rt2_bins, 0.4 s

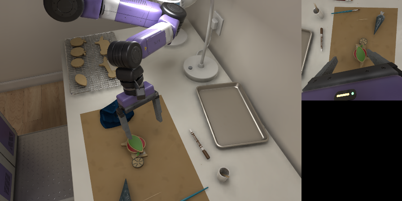R 475 -347 95, 10 -31 -94, -95 -32 0, 110. Camera 366 -795 774, 18 62 -76, 96 -28 0

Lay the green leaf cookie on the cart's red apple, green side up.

0 135 131 134 127 129 128 0
